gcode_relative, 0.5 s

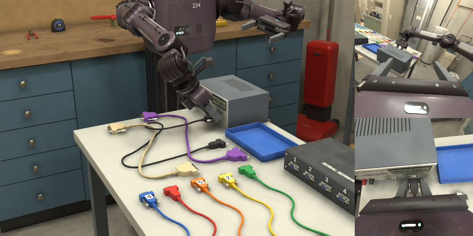R 708 -211 39, 0 61 -80, 100 0 0, 31. L 471 100 204, 34 -94 -7, -91 -34 24, 110. Camera 1857 -855 564, -84 39 -38, 43 90 -3

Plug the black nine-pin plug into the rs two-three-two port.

T1 G91 G1 X-1.3 Y-13.2 Z0.1 A0.0 B0.0 C-0.1 S0.0
T2 G91 G1 X0.3 Y-0.6 Z-0.2 A0.0 B0.0 C-0.1 S110.0
